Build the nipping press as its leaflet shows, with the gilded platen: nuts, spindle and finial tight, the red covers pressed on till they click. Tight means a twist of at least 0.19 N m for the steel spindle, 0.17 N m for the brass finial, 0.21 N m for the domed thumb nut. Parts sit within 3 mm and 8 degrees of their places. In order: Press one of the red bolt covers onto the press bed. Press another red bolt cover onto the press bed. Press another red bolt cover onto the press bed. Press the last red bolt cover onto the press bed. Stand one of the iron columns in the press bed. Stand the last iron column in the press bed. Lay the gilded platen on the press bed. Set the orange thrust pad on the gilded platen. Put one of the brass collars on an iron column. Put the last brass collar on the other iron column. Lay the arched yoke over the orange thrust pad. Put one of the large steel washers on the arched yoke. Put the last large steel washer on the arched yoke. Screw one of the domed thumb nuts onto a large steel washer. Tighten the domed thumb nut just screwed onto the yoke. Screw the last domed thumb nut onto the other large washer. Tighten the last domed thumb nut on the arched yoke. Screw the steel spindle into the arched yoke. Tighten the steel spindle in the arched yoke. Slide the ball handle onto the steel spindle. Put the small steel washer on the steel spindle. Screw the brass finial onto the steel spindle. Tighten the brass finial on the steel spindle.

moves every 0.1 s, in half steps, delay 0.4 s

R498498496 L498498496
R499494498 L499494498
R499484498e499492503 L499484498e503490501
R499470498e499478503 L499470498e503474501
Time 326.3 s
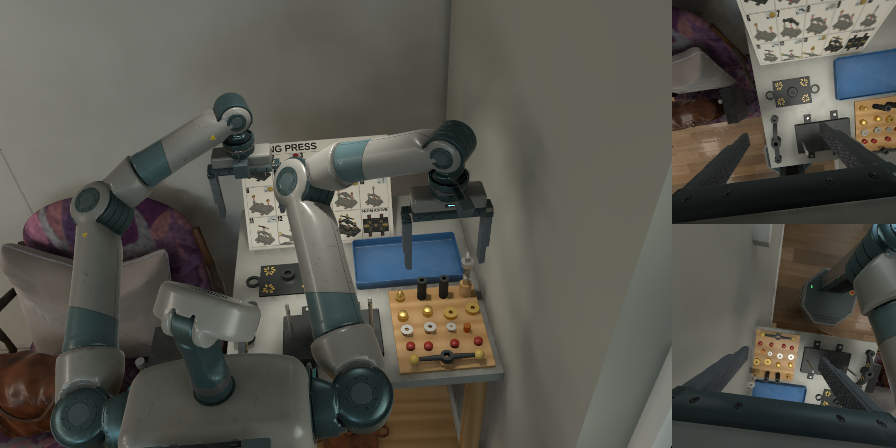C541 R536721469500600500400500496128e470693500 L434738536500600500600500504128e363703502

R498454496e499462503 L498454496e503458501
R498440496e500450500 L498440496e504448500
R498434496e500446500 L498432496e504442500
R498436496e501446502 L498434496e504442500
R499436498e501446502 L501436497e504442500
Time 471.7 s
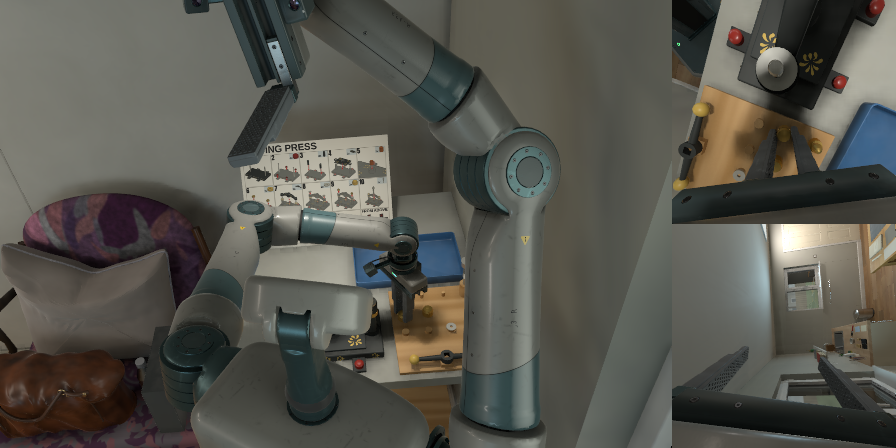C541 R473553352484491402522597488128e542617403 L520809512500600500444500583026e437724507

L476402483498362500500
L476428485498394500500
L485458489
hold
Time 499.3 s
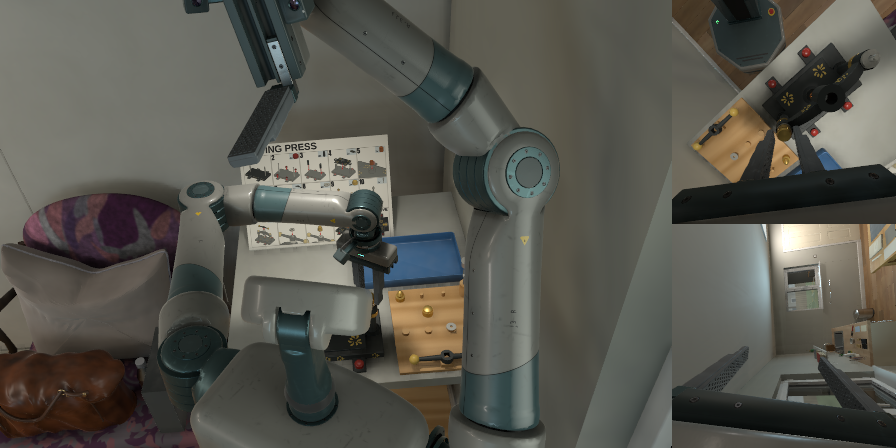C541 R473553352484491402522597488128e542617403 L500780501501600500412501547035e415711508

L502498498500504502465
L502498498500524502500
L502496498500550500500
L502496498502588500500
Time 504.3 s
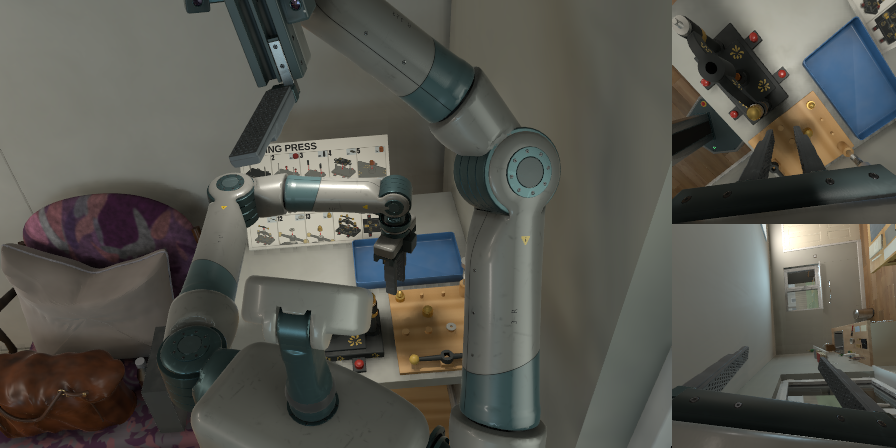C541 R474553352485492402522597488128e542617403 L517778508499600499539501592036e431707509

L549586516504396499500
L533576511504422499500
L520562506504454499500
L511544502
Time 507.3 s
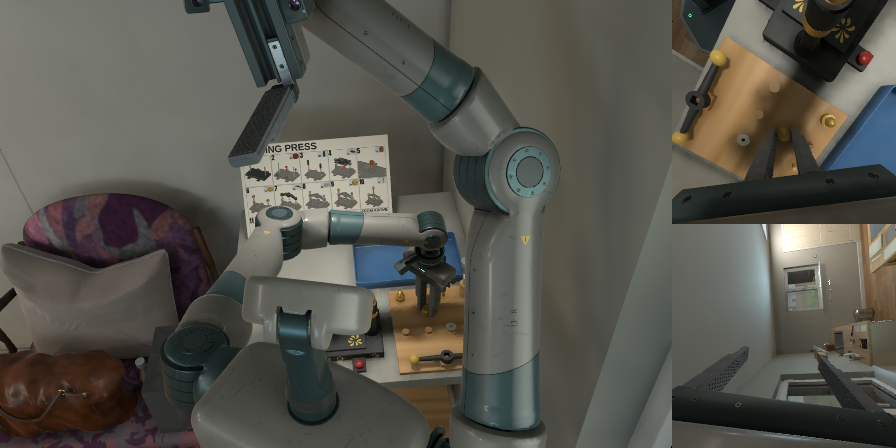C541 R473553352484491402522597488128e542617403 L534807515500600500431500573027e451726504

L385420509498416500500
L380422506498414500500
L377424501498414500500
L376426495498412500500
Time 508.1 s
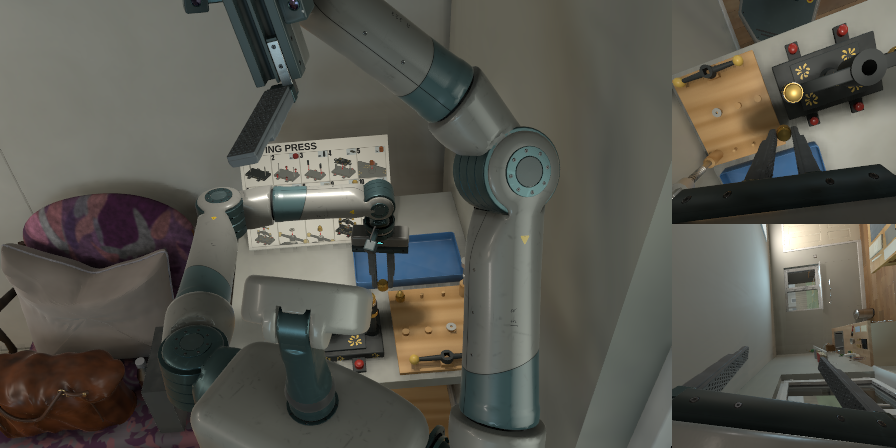C541 R473553353484491402522597488128e542617403 L505785518501600500400501508027e423716508

L373448455498412500500e381470461
L374454449498412502500
L374466440498412500500
L377478436498416500500
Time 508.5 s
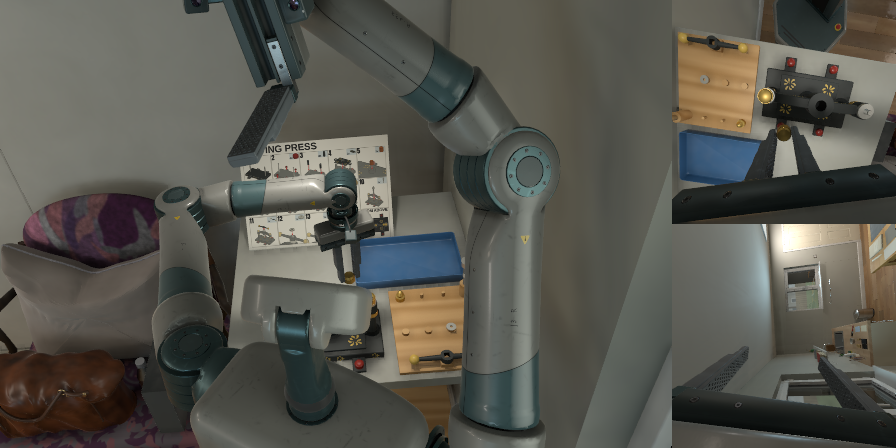C541 R473553352484491402522597488128e543617403 L485775516501600500408501460027e403711505

L391500436498430500500
L412522444498448502500
L440536460498470502500
L466540475
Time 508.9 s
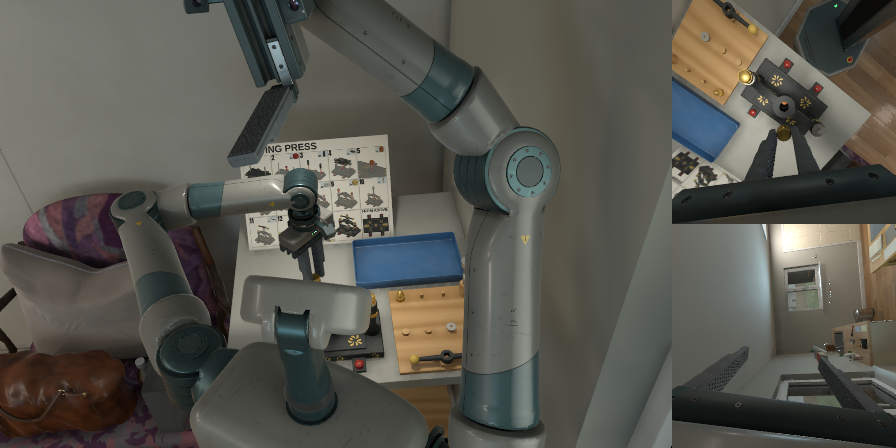C541 R473553352484491402522597488128e543617403 L465769508501600501437501422027e383707498

L487528487
hold
L499504496
hold
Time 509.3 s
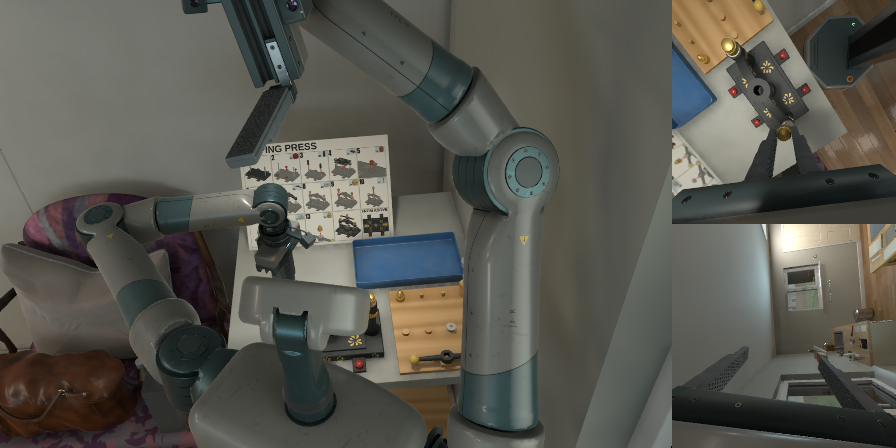C541 R473553352484492402522597488128e543617403 L451773500500600500461500408027e367708489

hold
hold
L500500498500486500500
L502504498500474500500
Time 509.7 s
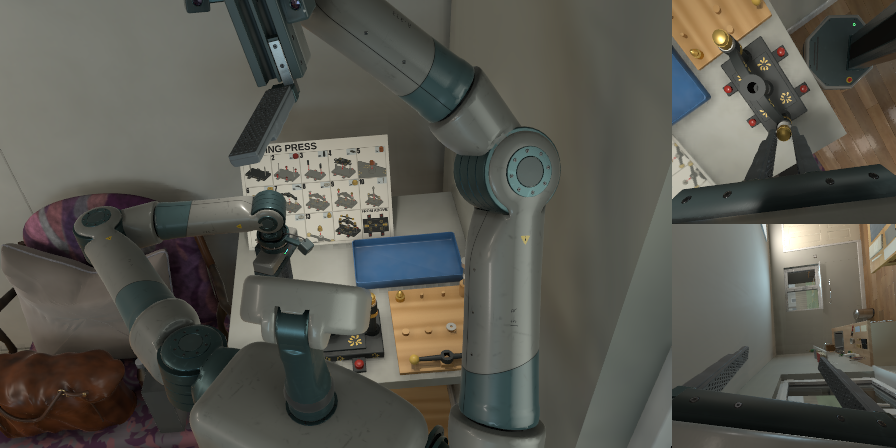C541 R473553353484491402522597488128e543617403 L450775499500600500462500407027e366709489

L502508498500476500500
L501512496
L501512496
L499512496
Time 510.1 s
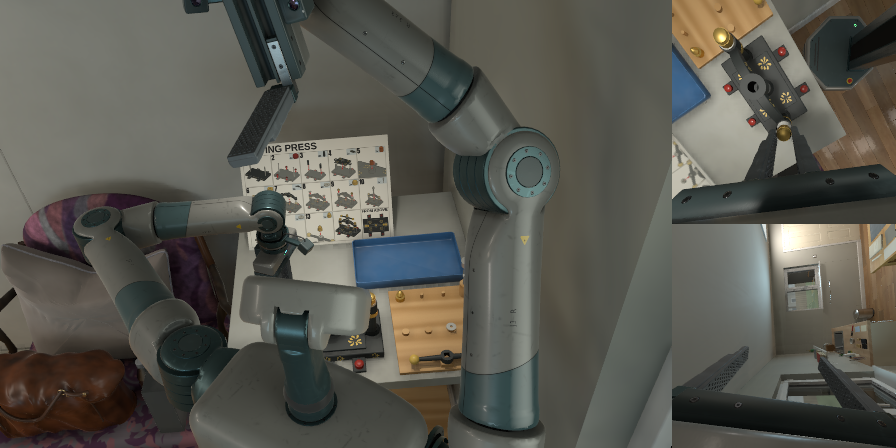C541 R473553352484491402522597488128e543617403 L450775499500600500465500406027e366709488

L500510498
L500506498
L502502498
hold
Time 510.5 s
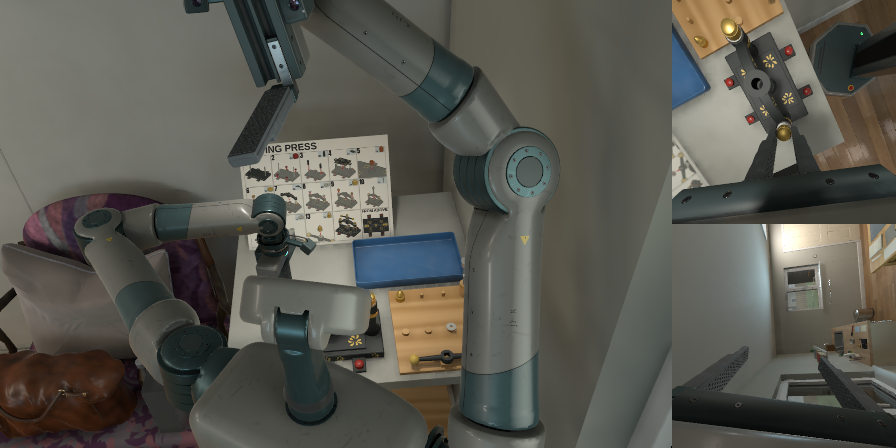C541 R473553352484491402522597488128e543617403 L450778499500600500473500404027e366710488

hold
hold
L500500498500522500500
L500500498500548500500
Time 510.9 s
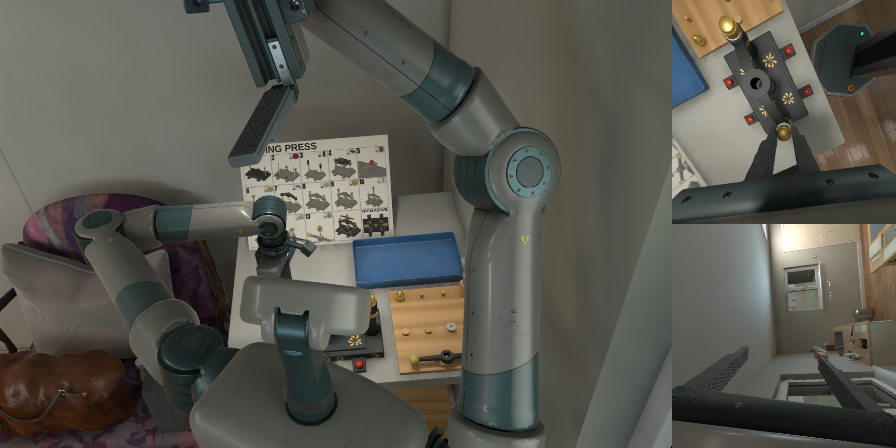C541 R473553352484492402522597488128e543617403 L450779499500600500473500404027e366710488

L500500498502586500500e502496500
L500500498502616500500
L500500498502638500500
L500500498500648500500
L499500496500652500500e502498502
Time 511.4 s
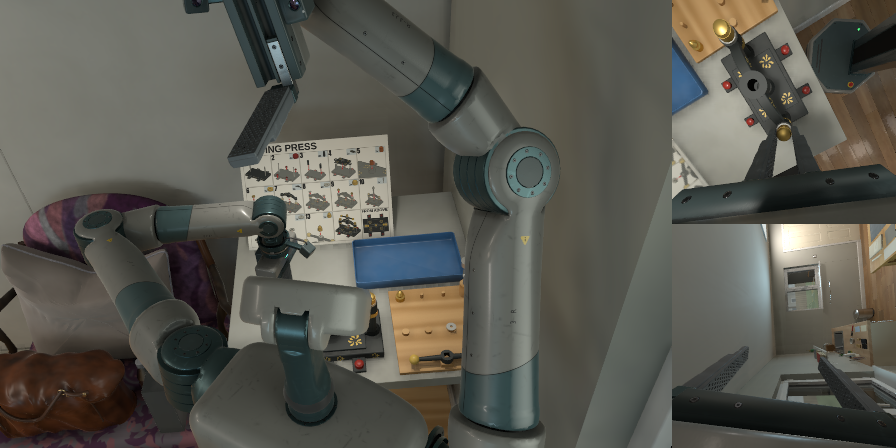C541 R473553352484491402522597488128e543617403 L450779499500600500464500407027e366710488

L499500496502652500500
L499500496502652500500
L499500496500654500500e502496502
L499500496500654500500
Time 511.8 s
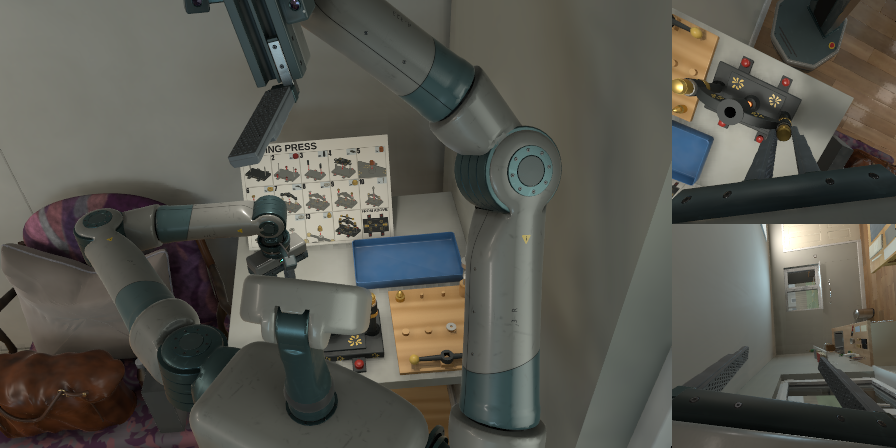C541 R473553352484491402522597488128e543617403 L450779499500600499414500450027e366710488

L499500496500654500500
L499500496500654500500
L497500497500654500500e502500500
L497500497500652500500
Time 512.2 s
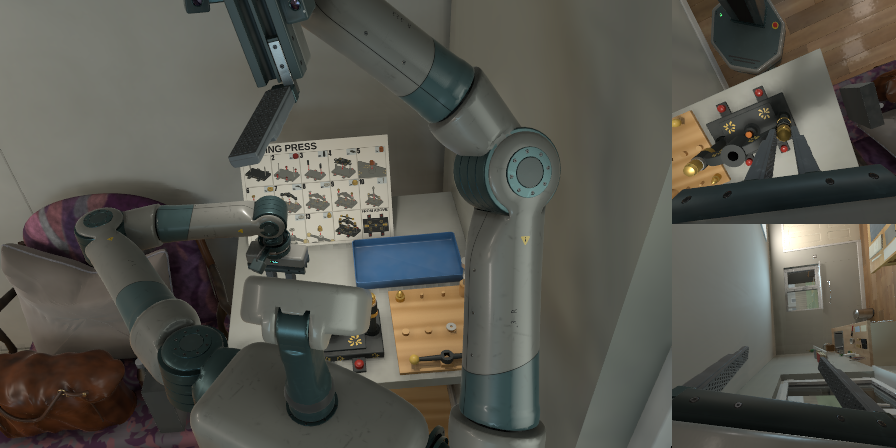C541 R473553352484492402522597488128e543617403 L450779499500600500405500530027e367710489

L497500497500652500500
L498500498500652502500e500494502
L498500498500654502500
L498500498500654502500
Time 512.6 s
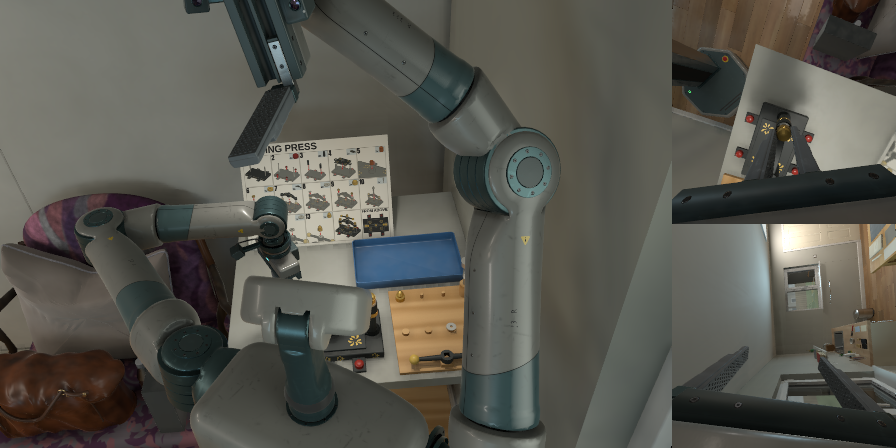C541 R473553352484491402522597488128e543617403 L451779499500600500459500591027e367709489

L498500498500654502500
L498500498500654502500
L498500498502654502500e500500500
L498500498502652500500
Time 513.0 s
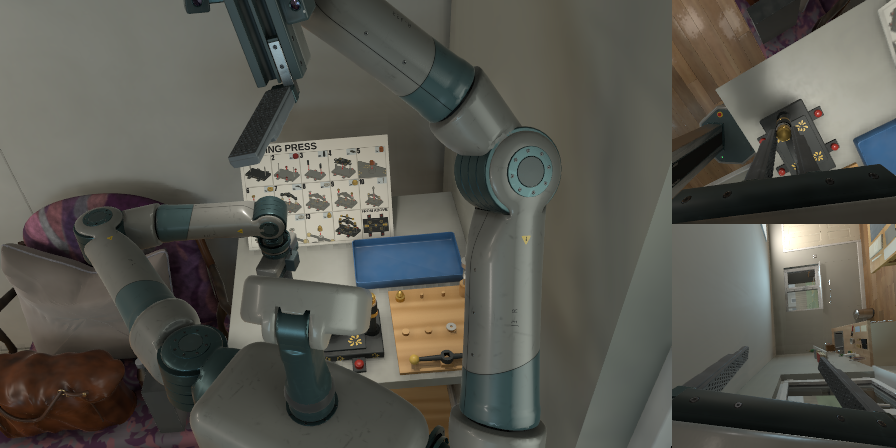C541 R473553352484492402522597488128e543617403 L451779499500600500540500592027e366709488

L498500500502652500500
L498500500500652500500e500498500
L498500500500654500500
L500500500502654500500
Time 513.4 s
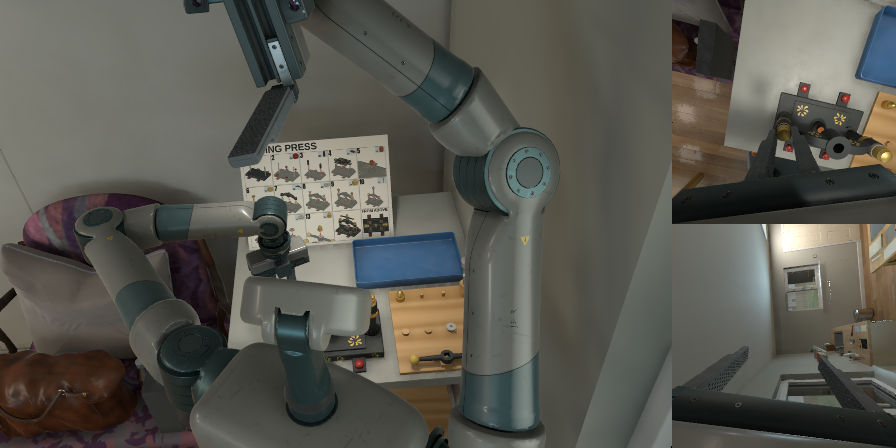C541 R473553352485492402522597488128e543617403 L450779499500600500595500531027e367709489

L500500500502646500500e500498500
L500500500502606500500
L500500498502562500500
hold
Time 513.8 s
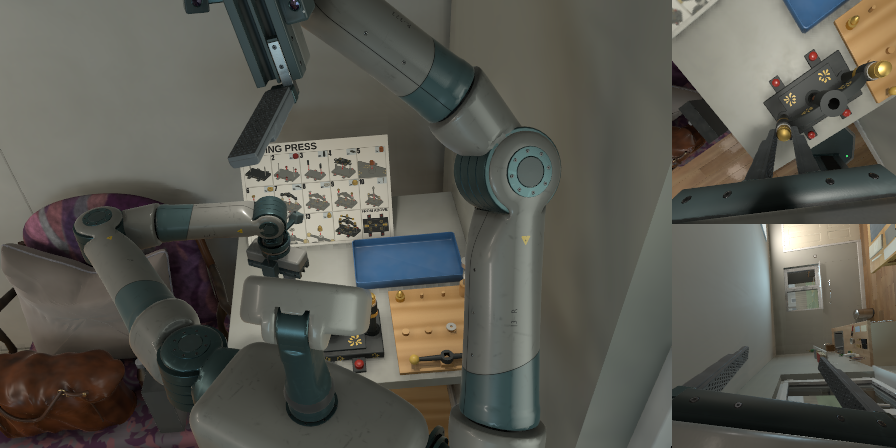C541 R473553352484491402522597488128e543617403 L450779499500600499587500451027e366709488

hold
hold
hold
L502498498
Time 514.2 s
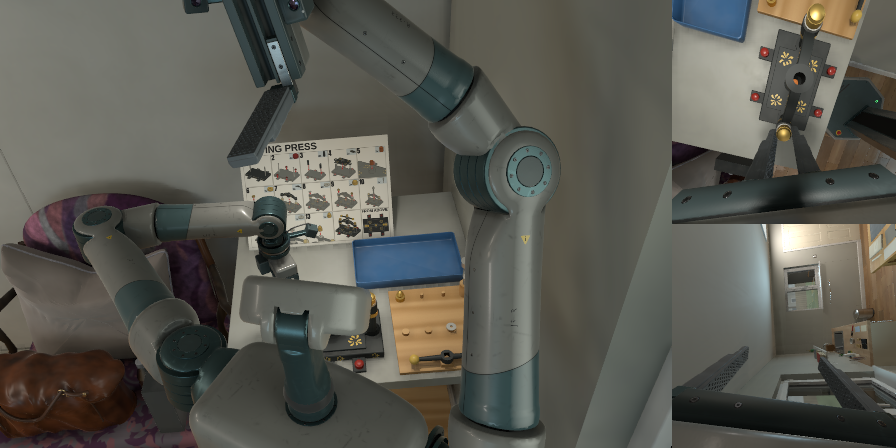C541 R473553352484491402522597488128e543617403 L450779499500600500540500408027e366708488

hold
hold
hold
hold
hold
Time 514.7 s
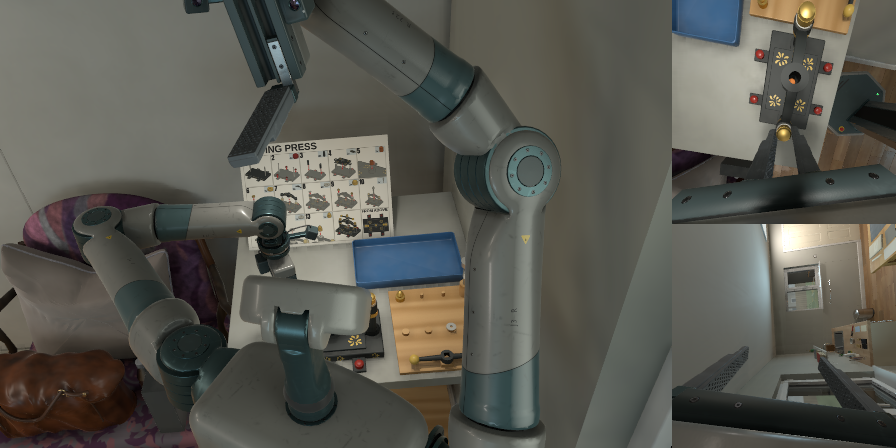C541 R473553352484491402522597488128e543617403 L450779499500600500536500407027e366708488

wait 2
L502498498500496500510
L500500498500478500508
L500500498500452502500
L500500498500416502500
L500498498500384500500
L502498498500364500500
L502498498500354500500e498496500
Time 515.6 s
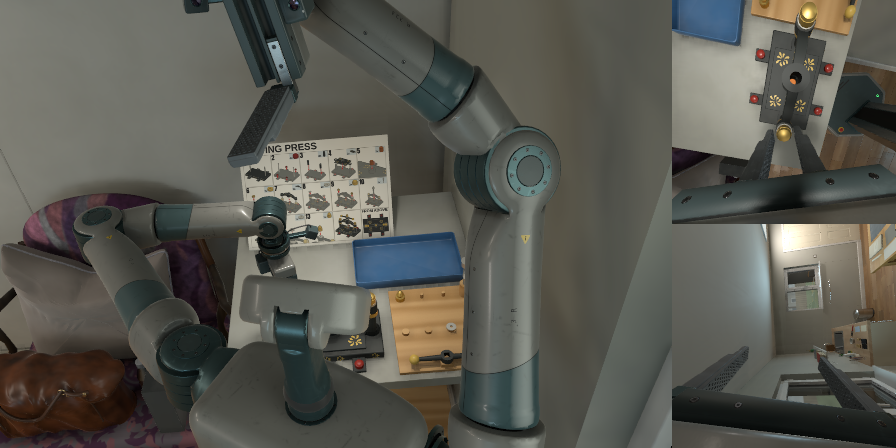C541 R473553352484491402522597488128e543617403 L450779499501600500539500408035e366708488

L502498498500350500500
L501498496500348500500
L501498496500348500500
L501498496500348500500
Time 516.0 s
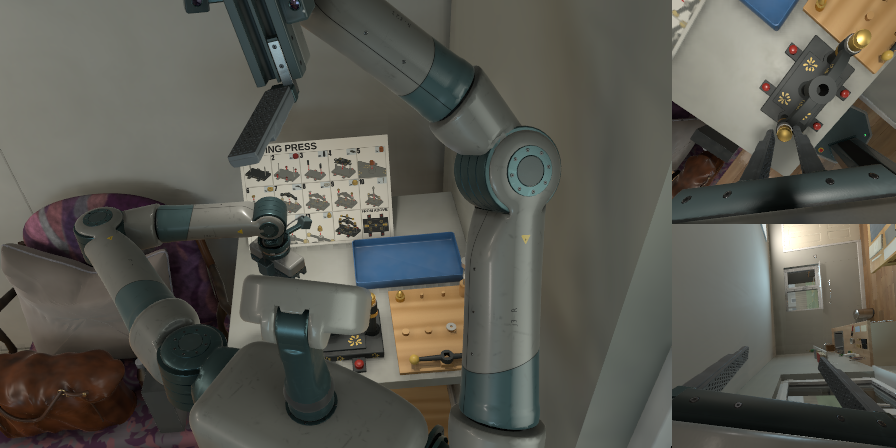C541 R473553352484491402522597488128e543617403 L450779499500600500581500441035e366709488

L502496498500348500500
L502496498500346500500e500502500
L500498498500346500500
L499498496500348500500
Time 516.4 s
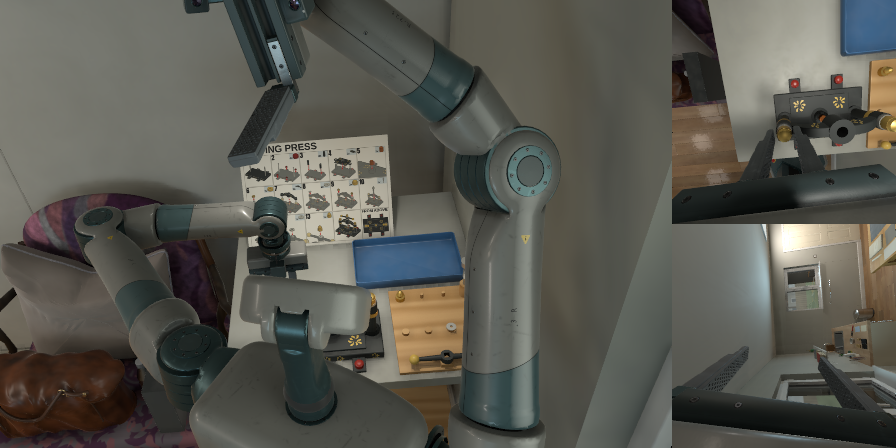C541 R473553352484491402522597488128e543617403 L450779499500600500598500520035e367709489

L499498496500348500500e498498498
L502498498500348500500
L502496498500348500500
L502498498500348500500
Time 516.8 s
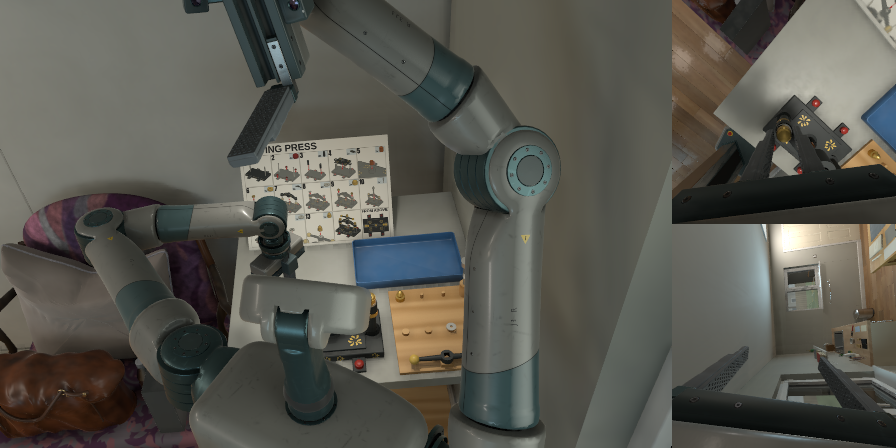C541 R473553352484491402522597488128e543617403 L450779499500600500541500591035e367710489

L502498498500348500500
L502498498500348500500e500498500
L502496498500348500500
L499496496500348500500
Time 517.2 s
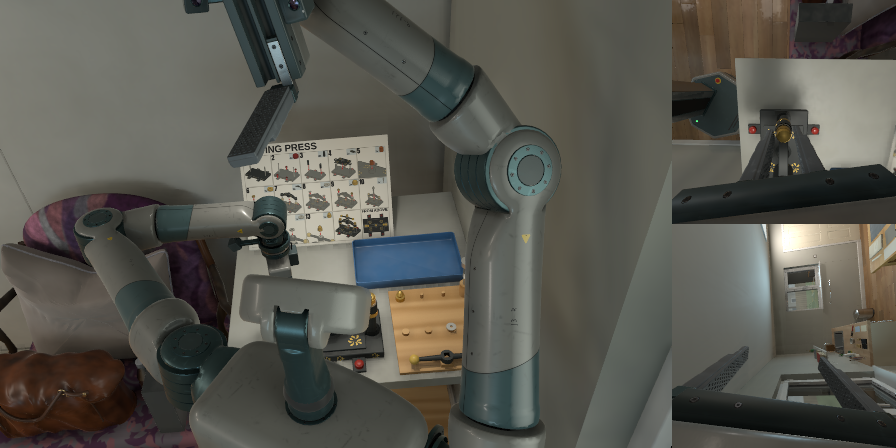C541 R473553352484491402522597488128e543617403 L450779499500600499470501595035e366710488

L501496496500348500500
L501498496500348502500
L502498498500348502500e500502502
L502498498500346502500
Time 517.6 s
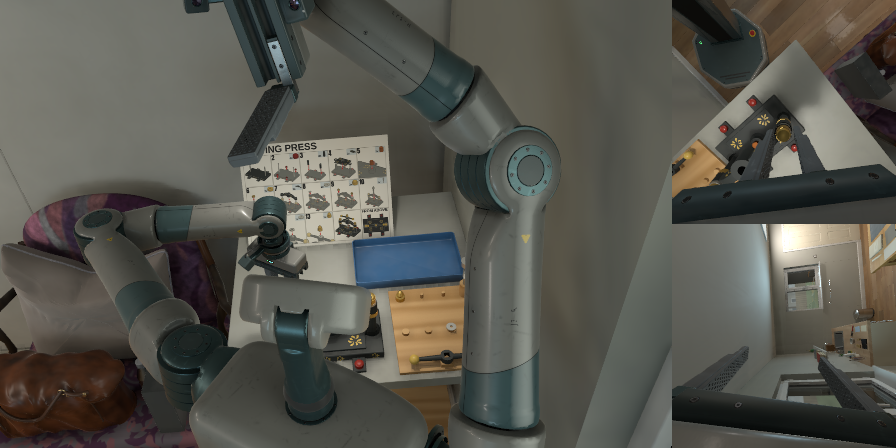C541 R473553352484491402522597488128e543617403 L450779499501600499409501541035e366710488

L500498498500346500500
L500498498500354500500
L500498498500394500500e500500500
hold
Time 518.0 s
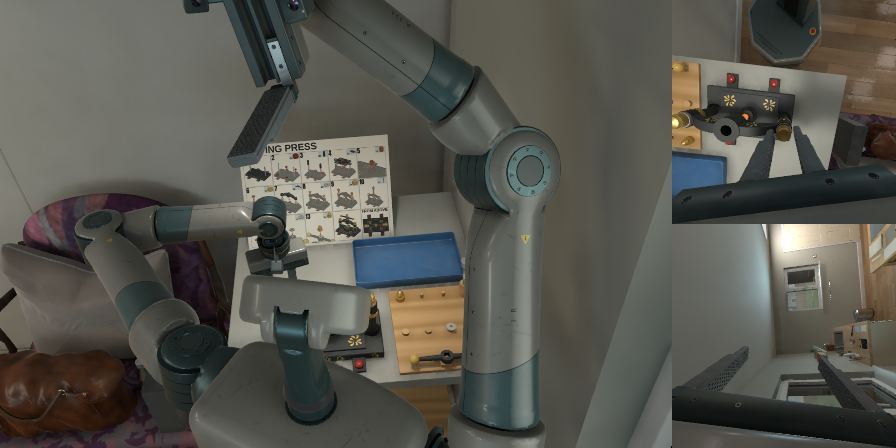C541 R473553352484492402522597488128e543617403 L450779499500600500408500460035e366711488

hold
hold
hold
hold
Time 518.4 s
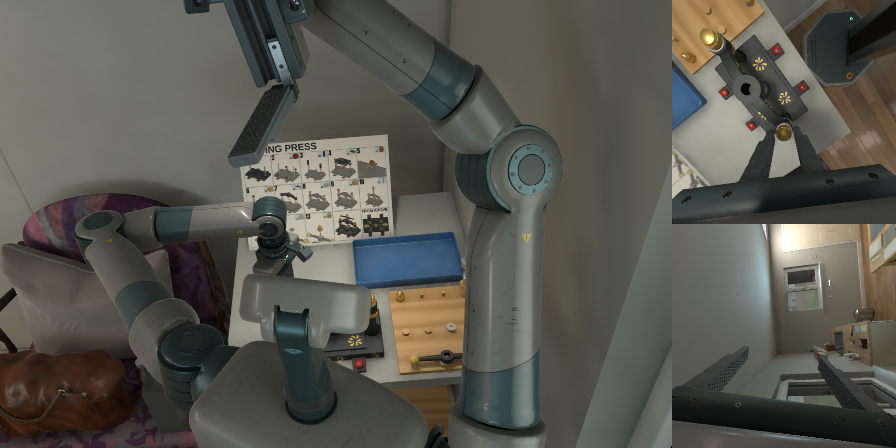C541 R473553352484491402522597488128e543617403 L450779499500600500463500407035e366711488

L501498496500522500465
L501498496500548500500
L502498498502586500500
L502498498502616500500
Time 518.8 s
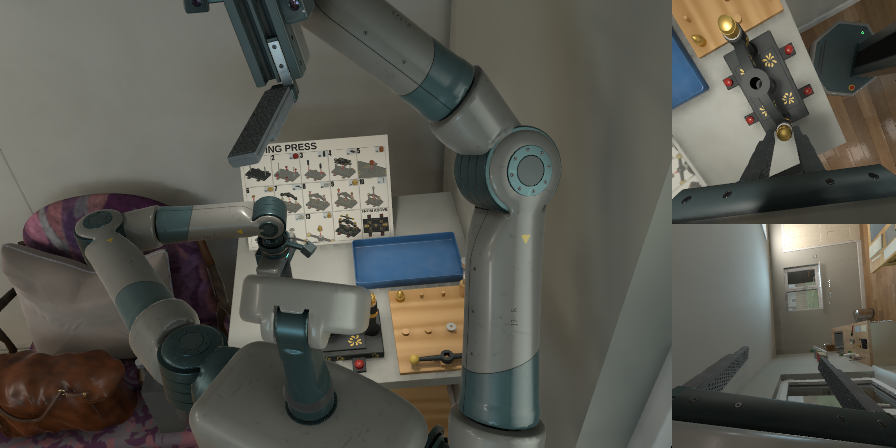C541 R473553352484491402522597488128e543617403 L450779499500600500473500404035e366711488

L502498498502636500500e500494500
L502498498500646500500
L501498496500650500500
L499498496500652500500
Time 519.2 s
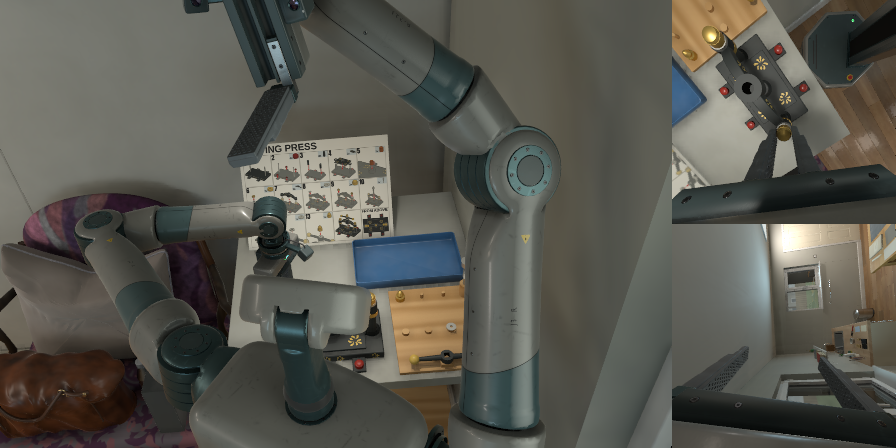C541 R473553352484491402522597488128e543617403 L450779499500600500453500412027e366711488

L499498496500652500500
L499498496500652500500e496496499
L499498496500652500500
L499498496500652500500
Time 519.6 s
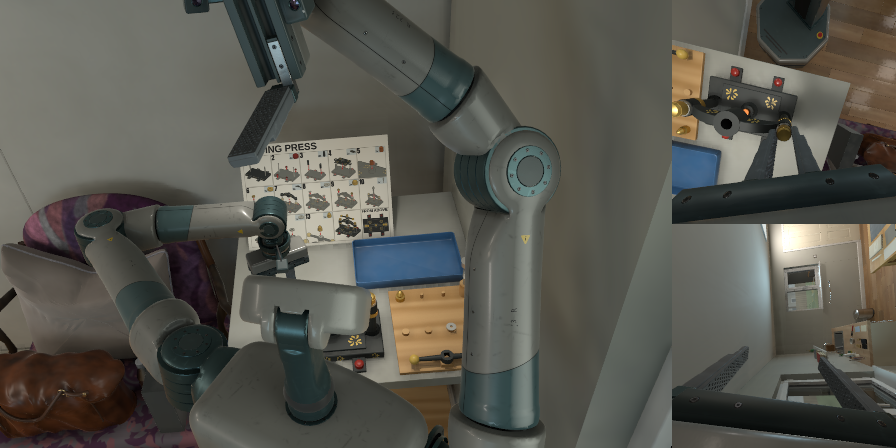C541 R473553352484491402522597488128e543617403 L450779499500600500405500469027e367710489

L499498496500654500500
L497498497500654500500e500494500
L497498497500652500500
L497498497500652500500
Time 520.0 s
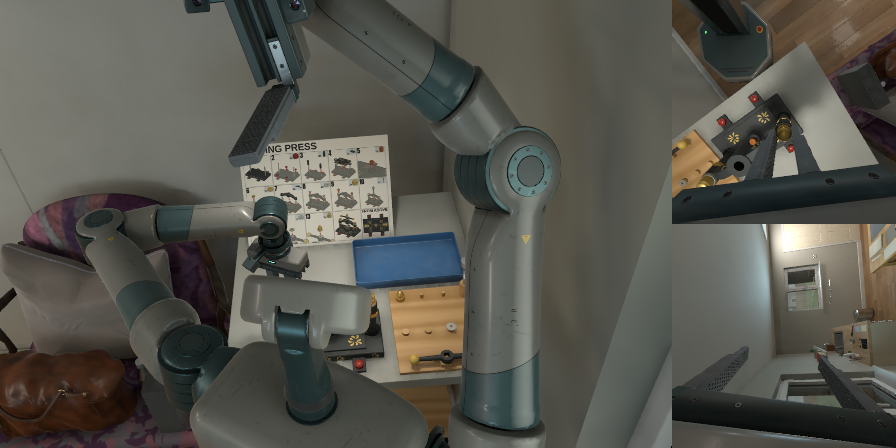C541 R473553352484491402522597488128e543617403 L451779499500600500419500559027e367710489

L497498497500652500500
L498498498500652500500
L498498498500652502500
L498498498500652502500e500498502
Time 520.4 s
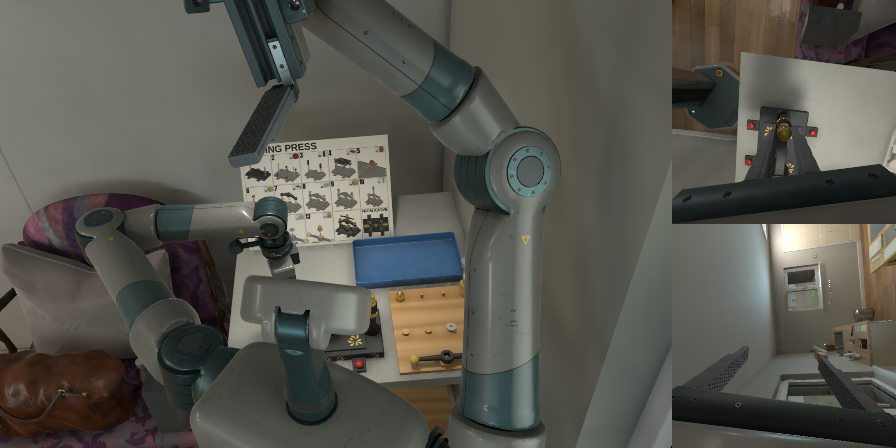C541 R473553352484491402522597488128e543617403 L451779499500600500479500598027e367709489

L498498498500652502500
L498498498500652502500
L498498500502652502500e500492502
L498498500502652500500
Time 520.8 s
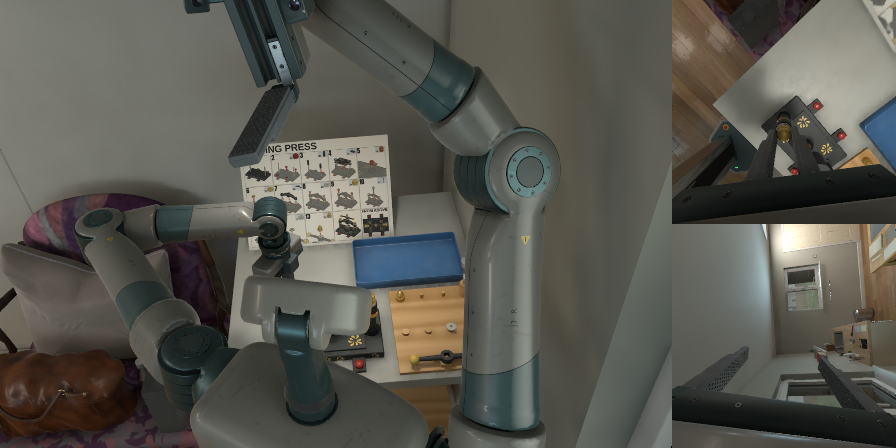C541 R473553352484492402522597488128e543617403 L451779499501600499559500581027e366710488

L498498500502652500500
L498498500502652500500
L500498500502652500500
L500498500502646500500
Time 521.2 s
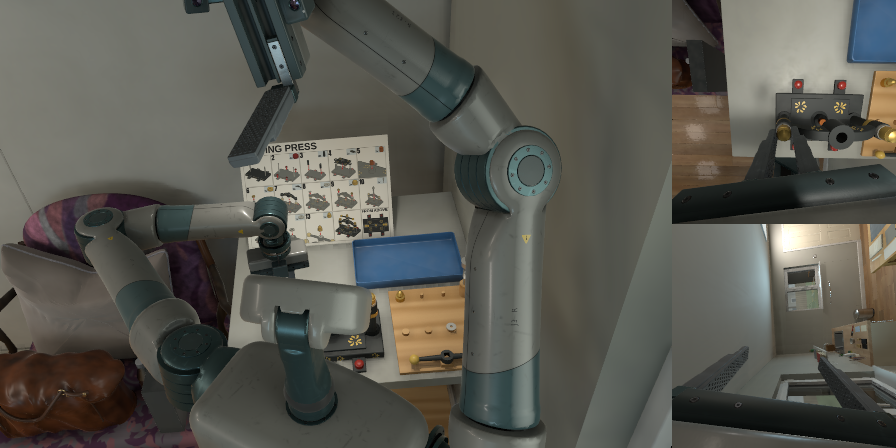C541 R473553352484491402522597488128e543617403 L450779499500600499599500511027e367709489

L500498500500606500500e500498500
L500498500500562500500
hold
hold
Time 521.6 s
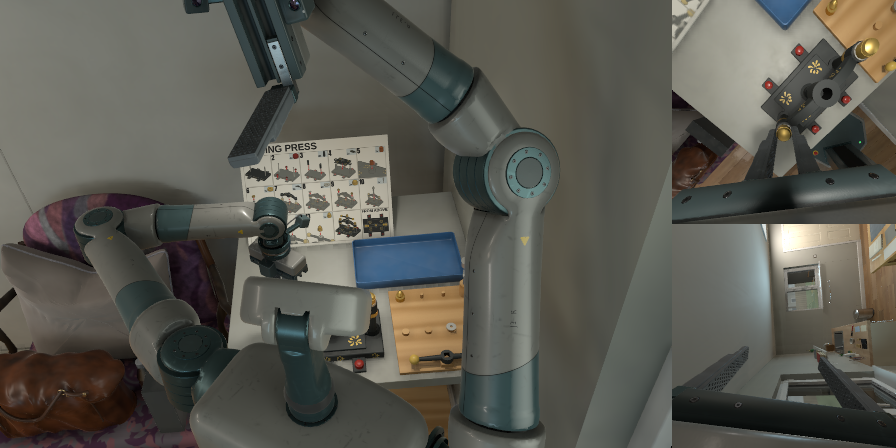C541 R473553352484492402522597488128e543617403 L450780499500600500574500433027e367709489

hold
hold
L500496498500476500510
L500496498500450500508
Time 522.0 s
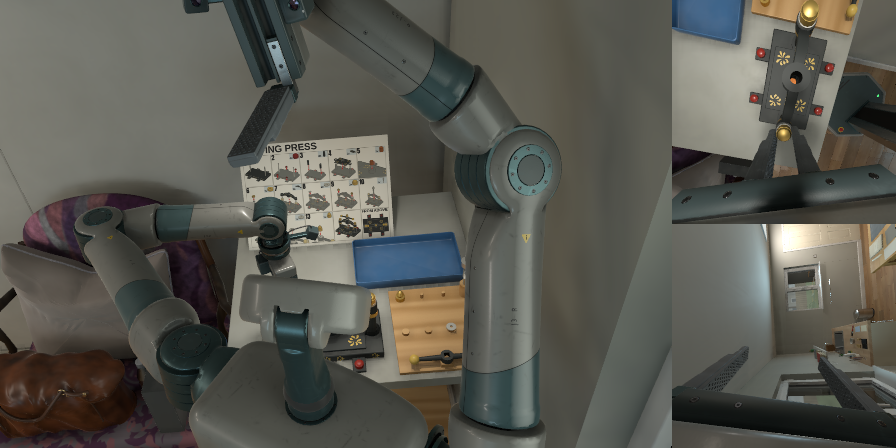C541 R473553352485491402522597488128e543617403 L450780499500600500537500407027e367709489

L502498498500412500500
L502498498500382500500e502498502
L502498498500362500500
L502496498500354500500
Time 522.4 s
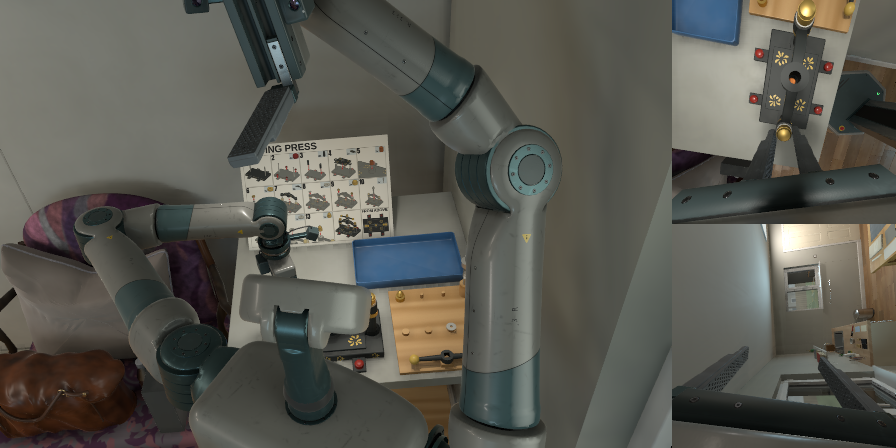C541 R473553352484491402522597488128e543617403 L450780499500600500538500407037e367709489

L501498496500350500500
L501498496500348500500
L501498496500348500500e500502500
L502498498500348500500
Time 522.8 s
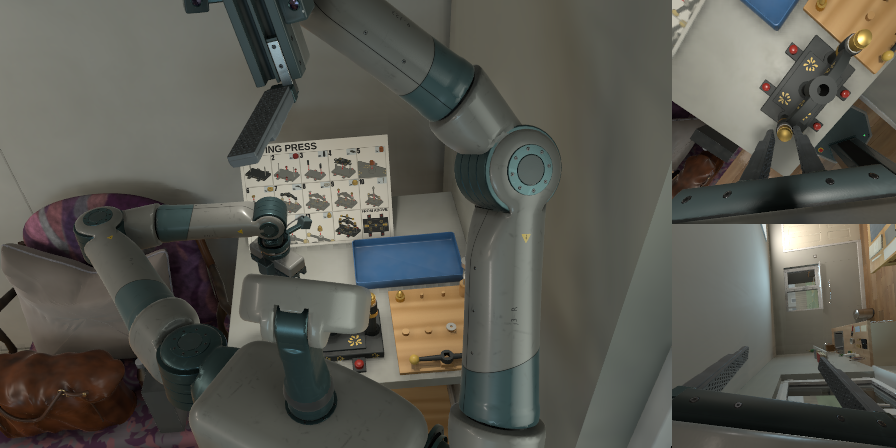C541 R473553352484491402522597488128e543617403 L450780499500600500581500442035e367709489

L502498498500348500500
L502498498500348500500e500502500
L499498496500348500500
L499498496500348500500
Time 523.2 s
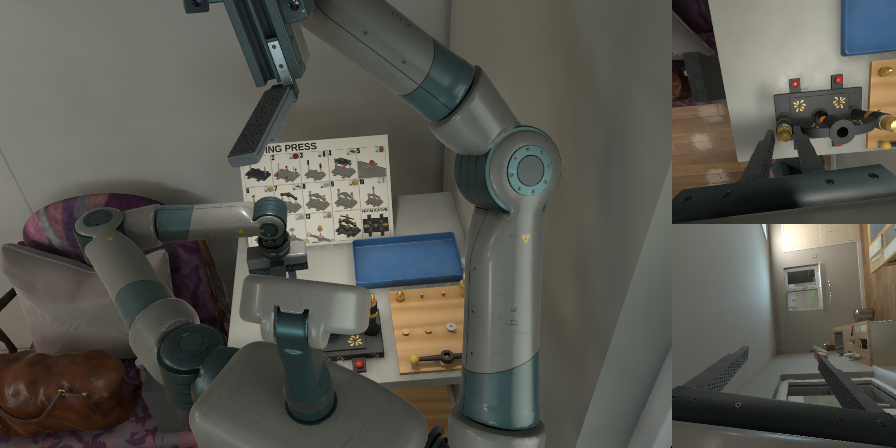C541 R473553352484491402522597488128e543617403 L450779499500600500598500520035e367709489

L499498496500346500500e498500498
L502496498500346500500
L502496498500348500500
L502496498500348500500
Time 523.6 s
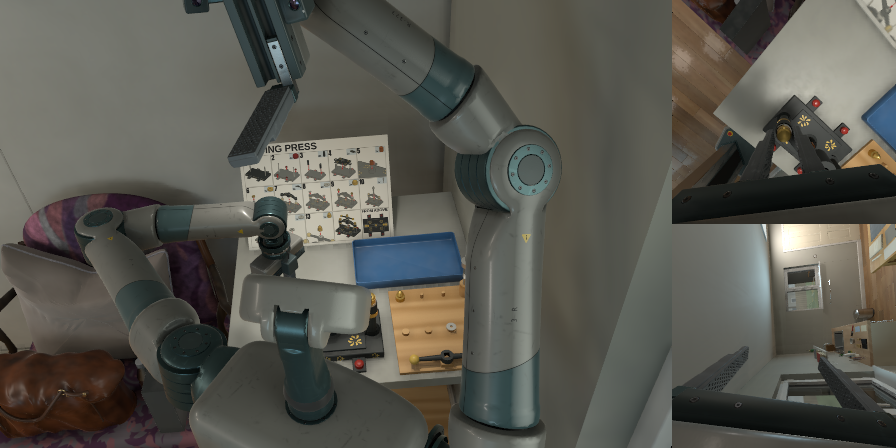C541 R473553352484491402522597488128e543617403 L450780499500600500541500591035e366710488

L502498498500348500500e500500500
L502498498500348500500
L502498498500348500500
L502498498500348500500
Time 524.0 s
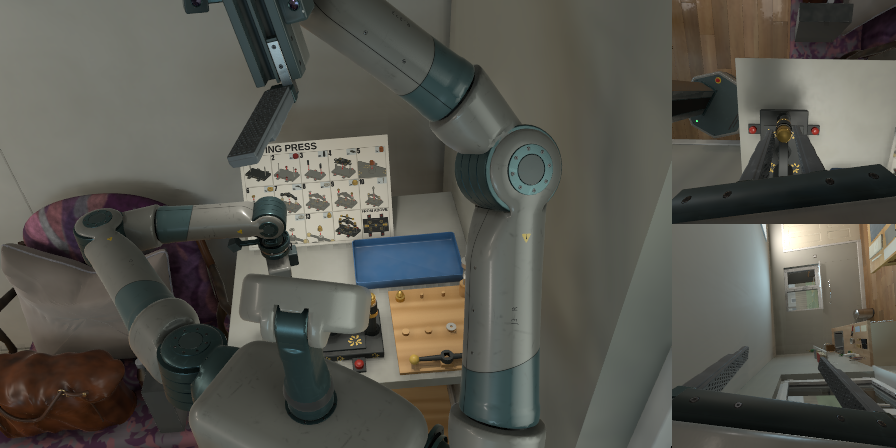C541 R473553352484491402522597488128e543617403 L450779499500600499469501595035e366710488

L502498498500348500500e500502500
L499498496500346502500
L499498496500346502500
L501498496500348500500e502496502
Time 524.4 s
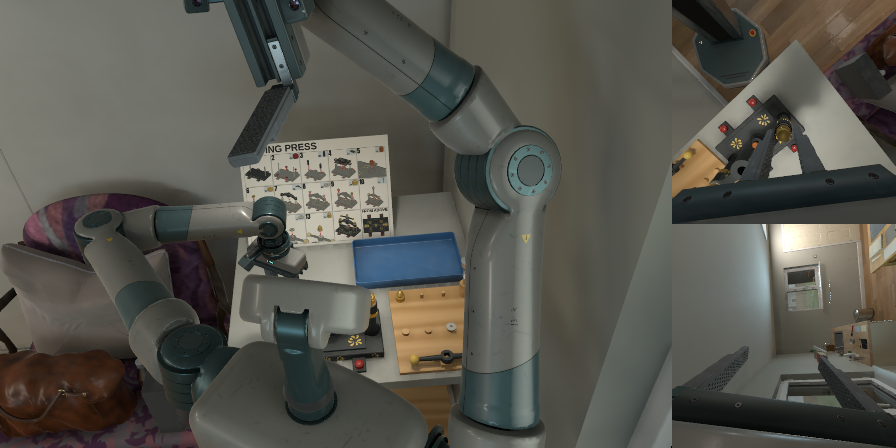C541 R473553352484491402522597488128e543617403 L450779499501600500409501541035e366710488

L502498498500348500500
L502498498500356500500
L500496498500394500500
L500498498500438500500
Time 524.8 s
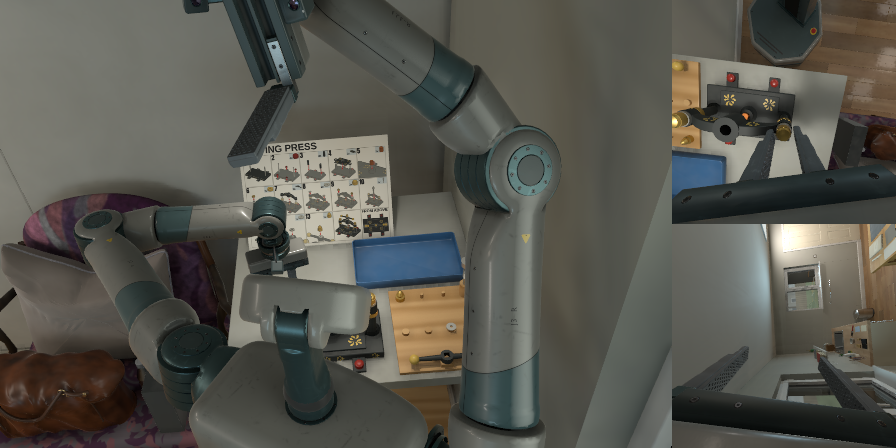C541 R473553352484491402522597488128e543617403 L450779499500600500409500459035e366711488

hold
L502498498
hold
hold
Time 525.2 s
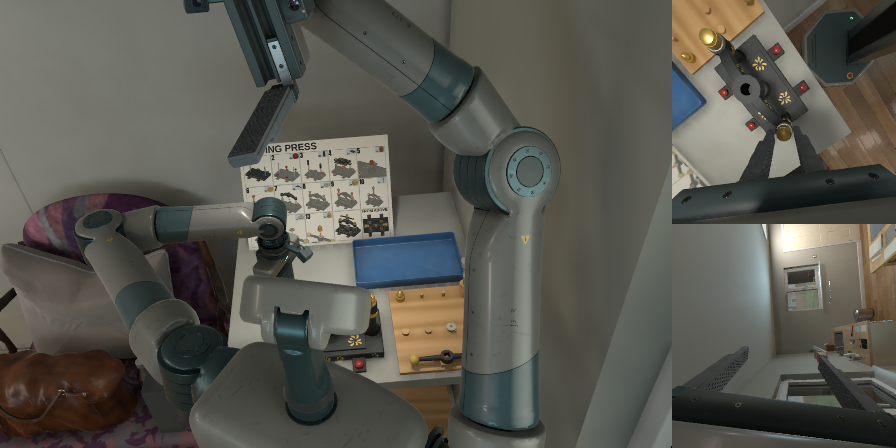C541 R473553352484492402522597488128e543617403 L450780499500600500463500407035e366710488

L501498496500522500465
L501498496500548500500
L499498496500588500500
L500498498502618500500
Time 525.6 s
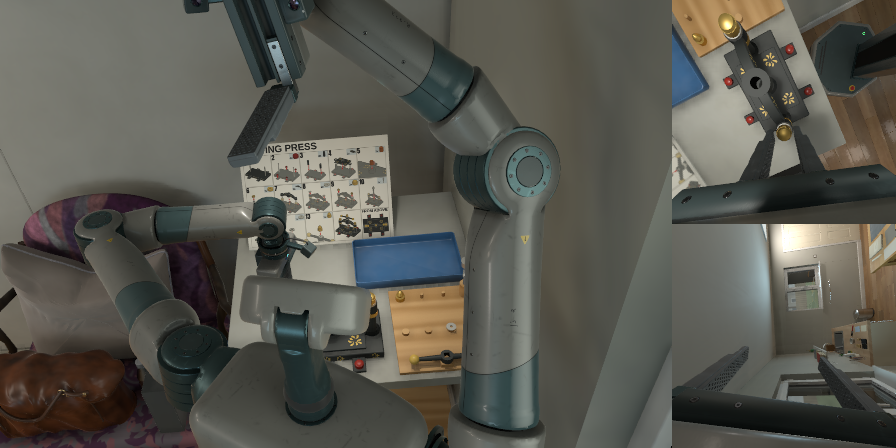C541 R473553352484491402522597488128e543617403 L450780499500600500474500403035e366711488

L500498498502638500500e502496500
L500498498502646500500
L500498498502650500500
L499498496502652500500
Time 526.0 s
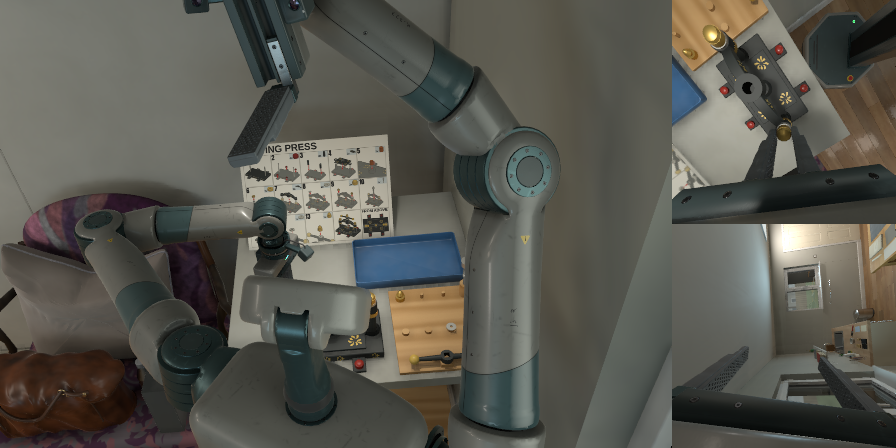C541 R473553352484491402522597488128e543617403 L450780499500600500454500411027e366711488

L499498496500654500500e502496502
L499498496500654500500
L499498496500652500500
L499498496500652500500
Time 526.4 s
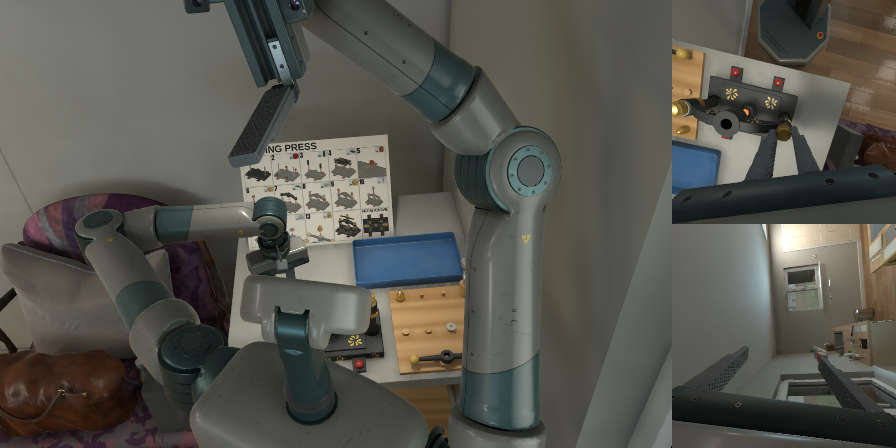C541 R473553352484491402522597488128e543617403 L450780499500600500405500469027e366710488

L499498496500652500500e500498500
L499498496500654500500
L497498497500654500500
L497498497500652500500
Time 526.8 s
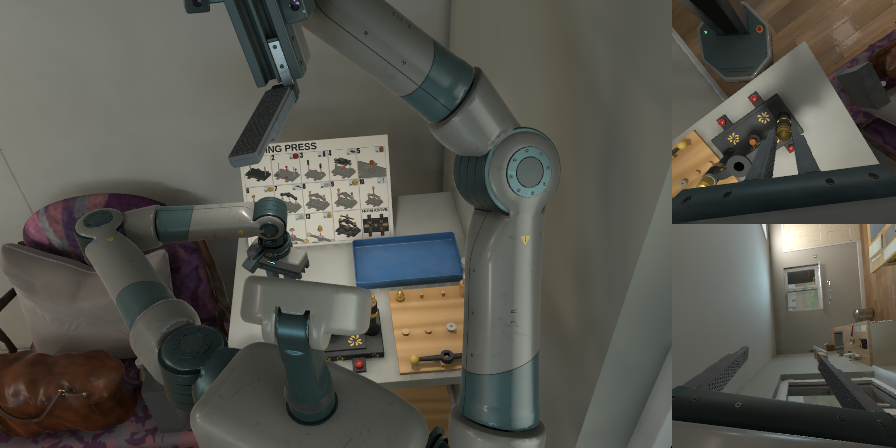C541 R473553352484492402522597488128e543617403 L451780499500600500413500550027e366710488

L497498497500652502500e500498502
L498498498500652502500
L498498498500652502500
L498498498500652502500e503494503
